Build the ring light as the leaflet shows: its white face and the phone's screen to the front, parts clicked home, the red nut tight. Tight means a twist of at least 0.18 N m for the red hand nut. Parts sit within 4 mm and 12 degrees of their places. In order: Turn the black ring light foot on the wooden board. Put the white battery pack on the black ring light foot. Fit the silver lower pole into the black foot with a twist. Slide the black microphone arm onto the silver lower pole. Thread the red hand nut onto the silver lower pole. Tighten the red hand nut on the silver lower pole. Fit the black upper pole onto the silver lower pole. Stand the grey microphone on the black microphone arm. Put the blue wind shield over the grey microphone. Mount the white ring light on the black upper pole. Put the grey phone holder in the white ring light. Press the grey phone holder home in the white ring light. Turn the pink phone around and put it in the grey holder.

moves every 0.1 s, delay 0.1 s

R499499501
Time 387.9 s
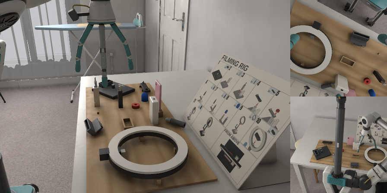C523 R468553431500600500485500599175t500404700i583548700m417548700e436497349

B500504498
B499513495
B499526489
B499539484
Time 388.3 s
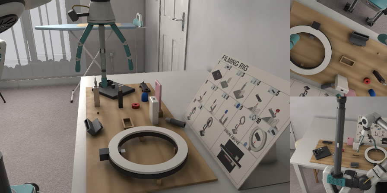C523 R467553432500600501486499599175t500404700i583548700m417548700e436497351

B499551480
R498498506 B498558477
B498563474
B498564473
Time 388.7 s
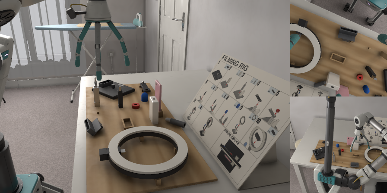C523 R462553447500600500492500600175t500404700i583548700m417548700e428496367

B498563473
B498559475
B499553478
B499544482
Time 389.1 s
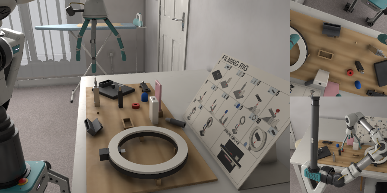C523 R457553464500600500500500600175t500404700i583548700m417548700e416497386

B499533486
B499520491
hold
hold
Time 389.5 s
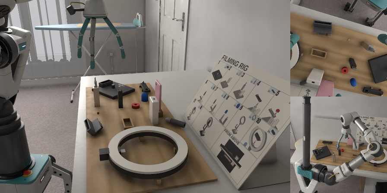C523 R456553472500600500504500600175t500404700i583548700m417548700e410498396

Rt500497499i503502499m497502499 B500500500
Ri505503498m495503498
hold
hold
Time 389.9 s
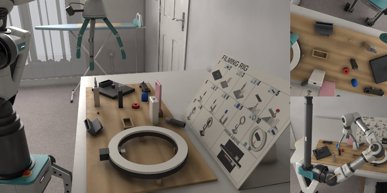C523 R456553470500600501504499600175t500401699i587550698m413550698e410498395

hold
hold
hold
hold
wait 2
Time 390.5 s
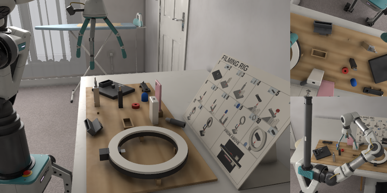C523 R456553471500600500504500600175t500401699i588551698m412551698e410497397

hold
hold
R498498502
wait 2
R499502508500489500500
R499506516500477500500
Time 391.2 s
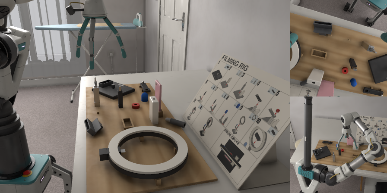C523 R456553471500600500504500600175t500401699i588551698m412551698e410497397

R500512525500463500500
R500514531500454500500
R500516534500449500500e525511517
R500517535500447500500e525510520
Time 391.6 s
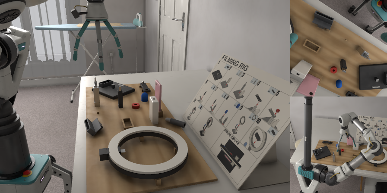C523 R456556477500600500470500595175t500401699i588551698m412551698e415499400

R500517536500446500500
R499517536500446500500
R500517536501446500500
R500518535501446500500
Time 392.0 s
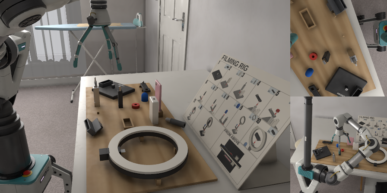C523 R456562489499600499420500560175t500401699i588551698m412551698e424502408

R500518535501446500500e524517522
R500518535501446499500e523516524
R499518536501446499500e521516524
R499518535500446499500
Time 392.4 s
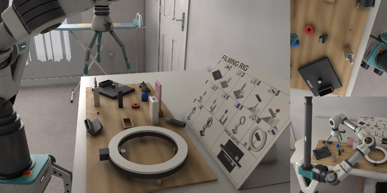C523 R457568500499600500400499502175t500401699i588551698m412551698e432507416

R499518535500446500500
R500518535500446500500
R500518535500446500500
R500518535501446500500
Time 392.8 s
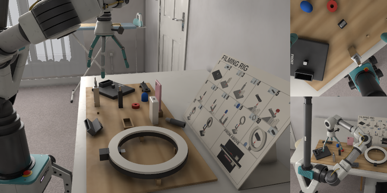C523 R457575512499600500417499444175t500401699i588551698m412551698e439512426

R500519535501446500500e515518528
R499519535501446500500
R500519535500446499500
R500519535500446499500
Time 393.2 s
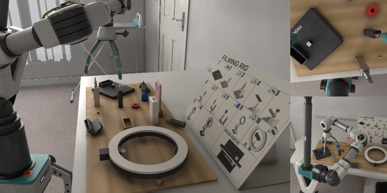C523 R457581523499600500466499406175t500401699i588551698m412551698e445518436

R500520535500446499500
R500521535501446500500
R500522534501447500500
R500523532501450500500
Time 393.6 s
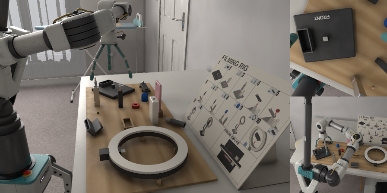C523 R457588535500600499527499404175t500401699i588551698m412551698e449524447

R499524526500459500500
R499523519500471499500
R499516511500483499500
hold
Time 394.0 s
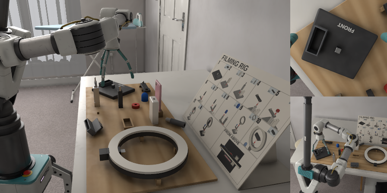C523 R458596544500600499570500428175t500401699i588551698m412551698e451531456

hold
hold
hold
R499510503
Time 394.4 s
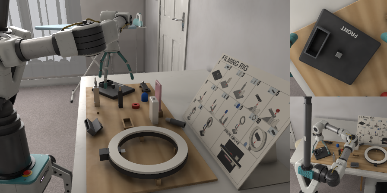C523 R458598545500600500575500433175t500401699i588551698m412551698e451532457

R499521504500500501500
R499530504
R500530503e502515500
R499524502
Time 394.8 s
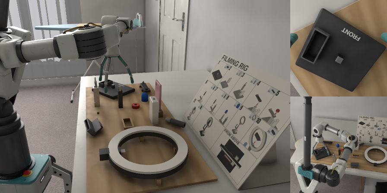C523 R458605546499600500575500433175t500401699i588551698m412551698e451535457

R499516501
hold
R499504500
hold
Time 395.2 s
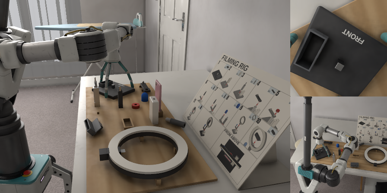C523 R458611546499600500575500433175t500401699i588551698m412551698e452538457

hold
R499499501
hold
Rt500508501i491495502m509495502
hold
Rt500506500
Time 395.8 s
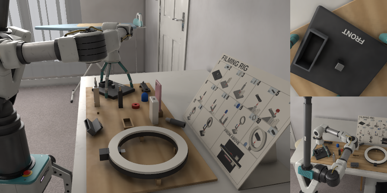C523 R458611546499600500575500433175t500407699i582548699m418548699e452538457

Rt500505500i499500500m501500500
Rt500505500
Rt500507502i489494503m510494503
Rt500523505i466480507m533480507
Rt500540505i445468505m554468505
R499499501500504499500t500546503i438465503m561466502
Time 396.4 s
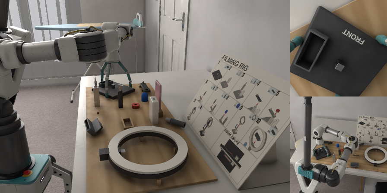C523 R458611546499600500575500433166t500413700i579545700m421545700e452538457

R498499503500513499500m561467502
R498499505500526500500
R497499508500539500500t500542503i437468503m558462502
R500499509500551499500i432473503m553461501
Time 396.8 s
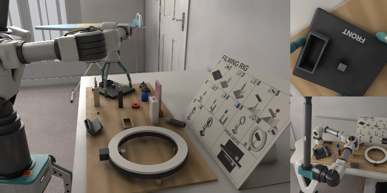C523 R457611546499600499565500424161t500419700i585540699m429547701e452538458

R502499508500558499500i426483504m549460501
R505499504500563499500t501535503i421493504m548456501
R507499501500566498500t502532503i415504504m547451500
R505499500500566499500t502531503i415505503m549451500
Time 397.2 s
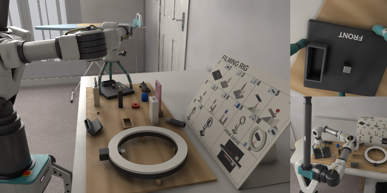C523 R457611549499600500517500401158t500423701i591528698m432549702e452537460

R505499500500565499500t503530503i414506503m549449499
R505499500500565499500t503529502m549448498
R505499499499565499500t503530502m548447498e499492498
R504499498499565499500t504530502m547448498
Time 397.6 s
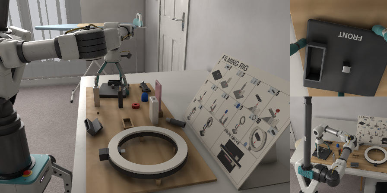C523 R459611548499600500456500410158t500422701i591528698m431547702e452536459

R504499497499566499500t504531502m547448498
R503499497499565499500t504532503m547450499
R502499496499564499500t504532503m547450499
R502499497499558499500t505532502m547450499
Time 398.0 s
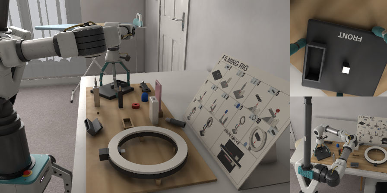C523 R460611547499600500411500454157t500422701i589529699m429544702e451534458

R501499497500549500500t505532502i416505501m546451499
R501499498499537500500t505532502
Rt505533502
Rt505533502
